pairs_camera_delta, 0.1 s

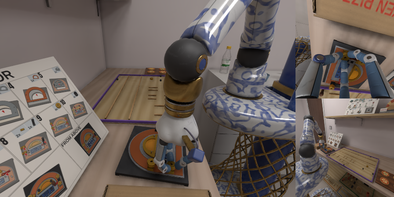R 60 160 379, -2 90 43, -94 -16 29, 14, tips 0 -14 144, 15 8 145, -13 6 145. Base. Camera 348, 1 -91 -42

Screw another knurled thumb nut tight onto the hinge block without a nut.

position x=+0 y=-1 z=-1 rotation rx=+0.0 ry=+2.7 rz=+1.3 grip=-14 thumb thumb_x=+0 thumb_y=+16 thumb_z=-9 index index_x=-24 index_y=-14 index_z=-16 middle middle_x=+23 middle_y=-10 middle_z=-16 | base forward=+0 left=+0 turn_left=+0.0
